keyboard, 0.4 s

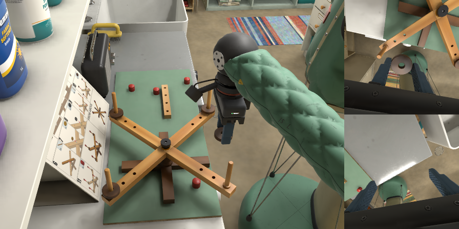R -5 498 1389, 0 100 0, 24 0 97, 110. L 126 536 555, 0 100 1, -7 -1 100, 43. Camera 769, 0 66 75, 100 -1 0

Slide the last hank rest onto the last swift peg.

L> d13 f16 s43 x5
